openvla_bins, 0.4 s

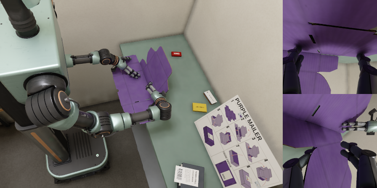R 78 -33 1244, -14 -50 86, -78 -48 -41, 53, tips 0 -36 146, 12 34 146, -12 34 146. L -52 -173 1390, 66 16 73, -34 -81 48, 126, tips 0 76 145, 12 -76 145, -12 -74 147. Base. Camera 1136, 10 -50 -86

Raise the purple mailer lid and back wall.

93 139 123 149 158 110 101 128 128 128 128 128 128 128 128 128 128 128 128 128 128 128 241 128 127 128 128 130 129 128 128 128 128 128 128
